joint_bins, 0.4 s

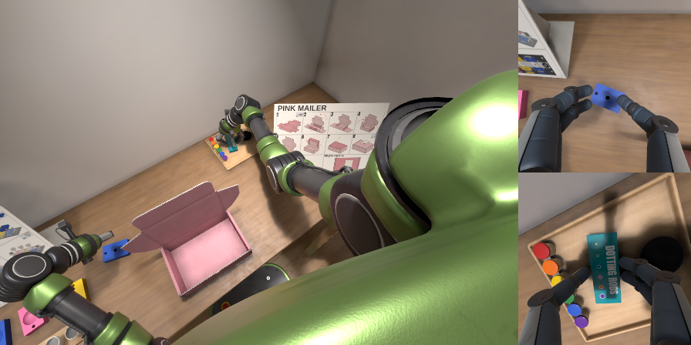R joints 10 33 53 43 -78 84, 700 -252 25, 16 1 -99, -24 -97 -5, 43, tips 0 -30 145, 12 29 147, -12 31 146. L joints 25 -6 122 41 -102 73, 482 320 137, 45 15 -88, 8 -99 -12, 35, tips 0 27 146, 12 -25 147, -12 -25 147. Torso joints 658. Base. Camera 90 -35 846, 42 -26 -87, -52 -85 0

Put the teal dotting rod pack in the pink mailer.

128 128 128 128 128 128 75 128 127 128 128 128 128 128 124 129 128 128 128 128 128 128 71 128 128 128 128 128 128 128 128 128 128 128 128 128
